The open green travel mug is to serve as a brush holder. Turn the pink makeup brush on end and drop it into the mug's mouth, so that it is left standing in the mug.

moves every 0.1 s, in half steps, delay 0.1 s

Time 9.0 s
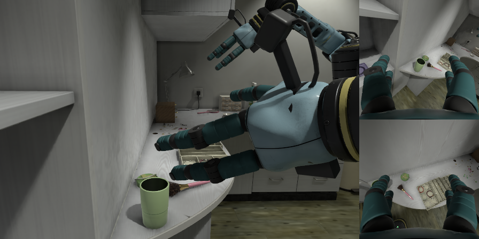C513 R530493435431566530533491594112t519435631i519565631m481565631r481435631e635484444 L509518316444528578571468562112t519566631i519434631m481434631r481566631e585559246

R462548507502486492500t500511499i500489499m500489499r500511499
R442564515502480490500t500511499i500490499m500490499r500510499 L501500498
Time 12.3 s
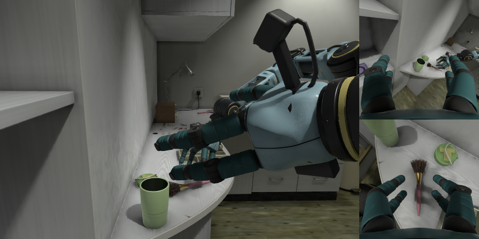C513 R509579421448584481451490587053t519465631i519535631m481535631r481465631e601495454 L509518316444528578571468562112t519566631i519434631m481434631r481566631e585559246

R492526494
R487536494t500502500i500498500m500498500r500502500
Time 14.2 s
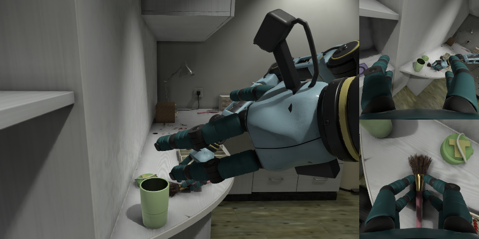C513 R506592420449584481451490587012t519486631i519514631m481515631r481484631e593503453 L509518316444528578571468562112t519566631i519434631m481434631r481566631e585559246

Rt500506500i500495500m500499500r500499500
Rt500506500i500495500
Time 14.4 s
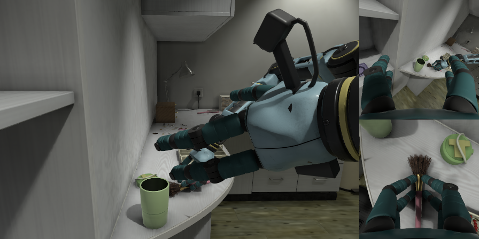C513 R506592420449584481451490587006t519490631i519512631m481513632r481485631e593503453 L509518316444528578571468562112t519566631i519434631m481434631r481566631e585559246

Ri500495500m500500499
Rt500502499i500497499m500495498r500503499
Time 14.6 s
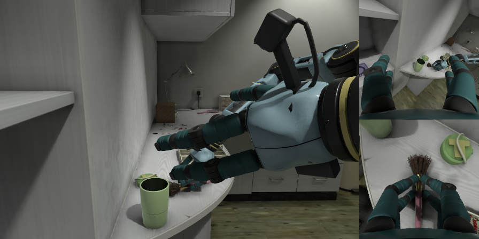C513 R506592420449584481451490587000t519493631i519509631m481513632r481485631e593503453 L509518316444528578571468562112t519566631i519434631m481434631r481566631e585559246

Rt500508495i500488493m500484493r500514495
Rt500515491i500477486m500474487r500525489
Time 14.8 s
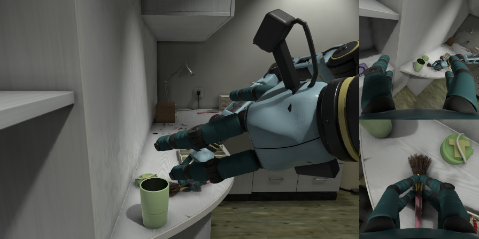C513 R505592420448584481451490587000t519494632i519508632m481513631r481485631e593503453 L509518316444528578571468562112t519566631i519434631m481434631r481566631e585559246

Rt500516490i500475484m500473485r500527486
Rt500512494i500480489m500478489r500522490
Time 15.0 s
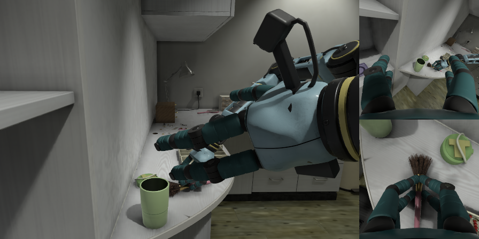C513 R506592420448584481451490587000t519496630i519506630m481511631r481486630e593503453 L509518316444528578571468562112t519566631i519434631m481434631r481566631e585559246

Rt500512494
R501496498
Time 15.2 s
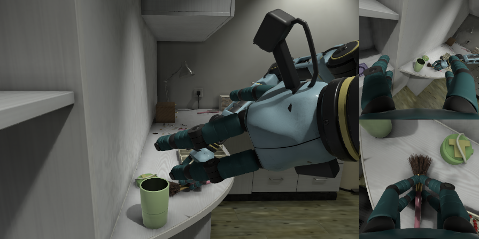C513 R506592420448584481451490587000t519496630i519506630m481511631r481487630e593503453 L509518316444528578571468562112t519566631i519434631m481434631r481566631e585559246

R501480498
R500458496499500502500
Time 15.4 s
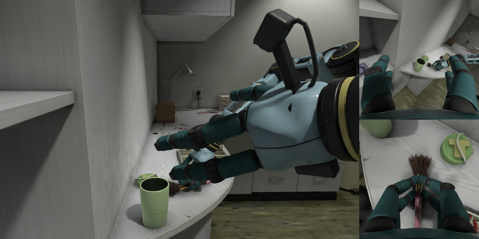C513 R505592420448584481451490587000t519496630i519506630m481511631r481486631e593503453 L509518316444528578571468562112t519566631i519434631m481434631r481566631e585559246

R500428491493500510500t500510495i500483491m500481491r500519492
R498408486486498520500t500512494i500481489m500478489r500522490
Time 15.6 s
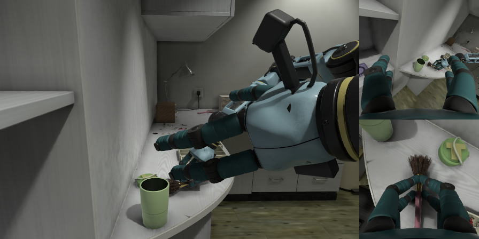C513 R505589420448583481451490587000t519496630i519506630m481511631r481486631e594502453 L509518316444528578571468562112t519566631i519434631m481434631r481566631e585559246

R495410482485498524500t500515492i500477486m500474486r500526487
R498442486488498517500t500517490i500474483m500471483r500528484
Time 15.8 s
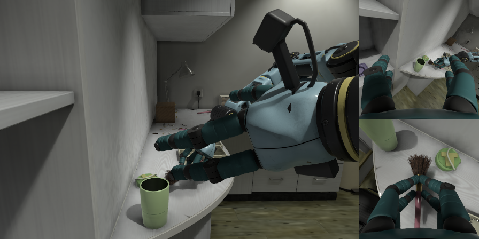C513 R505581418443579477452490587000t519496630i519506630m481511631r481487631e597499453 L509518316444528578571468562112t519566631i519434631m481434631r481566631e585559246

Rt500518490i500473482m500470482r500530483
R500492496
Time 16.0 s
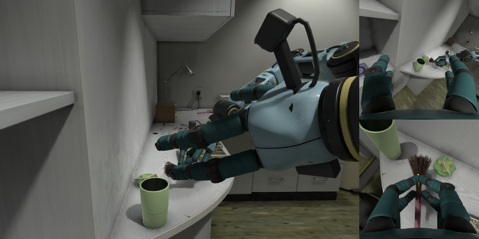C513 R504576417440576475452491587000t519496630i519506630m481511631r481487631e600496454 L510518316444528578571468562112t519566631i519434631m481434631r481566631e585559246

R501498498499500502500t500514492i500478486m500475486r500525487
R501498498t500507496i500487493m500483492r500516493
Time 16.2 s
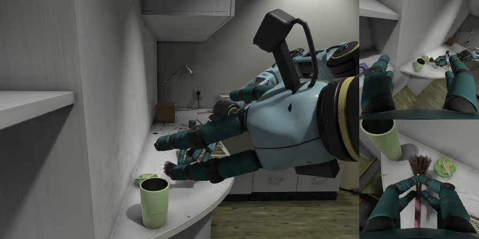C513 R504575417439575474452491587000t519496630i519506630m481511631r481487631e600496454 L509518316444528578571468562112t519566631i519434631m481434631r481566631e585559246

Rt500500499i500497498m500493497r500506498
Rt500498500i500500499m500495499r500504499
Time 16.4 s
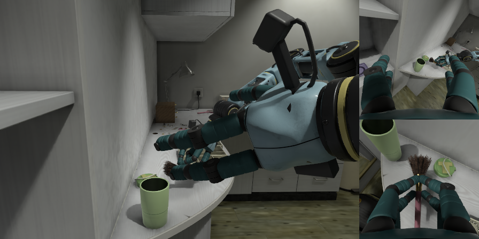C513 R504575417439575474452491587000t519495630i519506630m481511631r481486631e600496454 L509518316444528578571468562112t519566631i519434631m481434631r481566631e585559246

Rm500495498
hold
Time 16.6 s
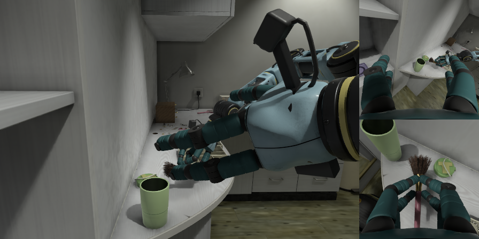C513 R504575417439575474452491587000t519494630i519507630m481512631r481485631e600496454 L509518316444528578571468562112t519566631i519434631m481434631r481566631e585559246

hold
Rt500508496i500488494m500484493r500516493
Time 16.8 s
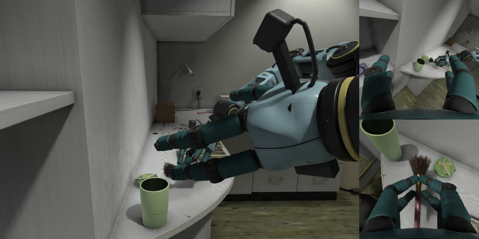C513 R504575417439575474452491587000t519493630i519508630m481512631r481485631e600496454 L509518316444528578571468562112t519566631i519434631m481434631r481566631e585559246

Rt500515491i500478486m500473485r500527485
Rt500515491i500478486m500472484r500528485
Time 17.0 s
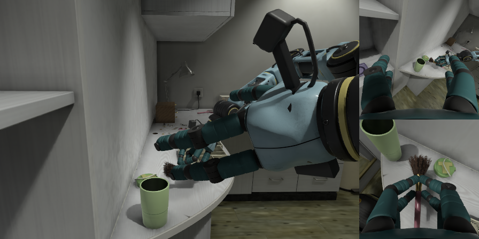C513 R504575417439575474452491587000t519495629i519506629m481511631r481486631e600496454 L509518316444528578571468562112t519566631i519434631m481434631r481566631e585559246

Rt500508496i500487493m500482491r500519492
Rt500501500i500497499m500491497r500509497
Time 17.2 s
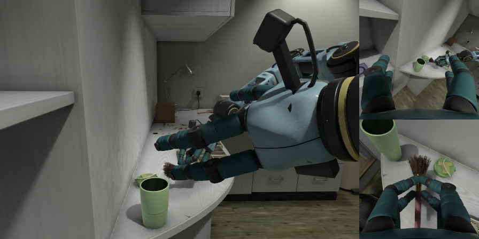C513 R504575417439575474452491587000t519495628i519506629m481510631r481486631e600496454 L509518316444528578571468562112t519566631i519434631m481434631r481566631e585559246

Rt500497501i500502500m500496498r500504498
Ri500502500r500505498
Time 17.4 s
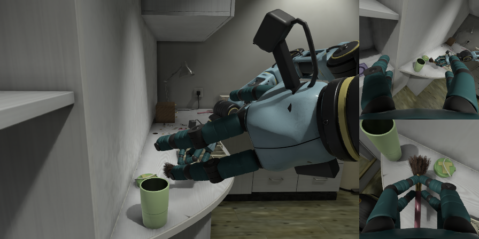C513 R504575417439575474452491587000t519494629i519507629m481511631r481486631e600496454 L509518316444528578571468562112t519566631i519434631m481434631r481566631e585559246

Ri500501500m500495498
Rt500504499i500495498m500490496r500510497
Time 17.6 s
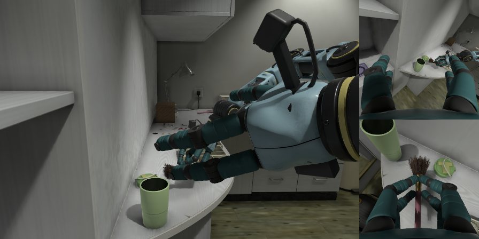C513 R504575417439575474452491587000t519493630i519508629m481512631r481485631e600496454 L509518316444528578571468562112t519566631i519434631m481434631r481566631e585559246

Rt500512494i500483491m500478489r500522490
Rt500518489i500474483m500469481r500531482
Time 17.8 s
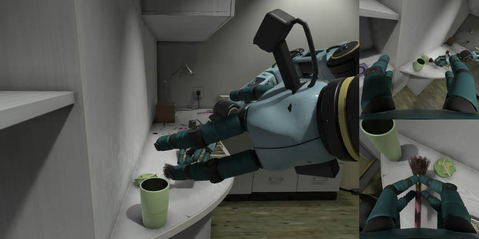C513 R504575417439575474452491587000t519494629i519507629m481511631r481486631e600496454 L509518316444528578571468562112t519566631i519434631m481434631r481566631e585559246

Rt500511494i500483490m500477488r500523489
Rt500504499i500493497m500486494r500514495
Rt500497501i500502501m500496498r500504498
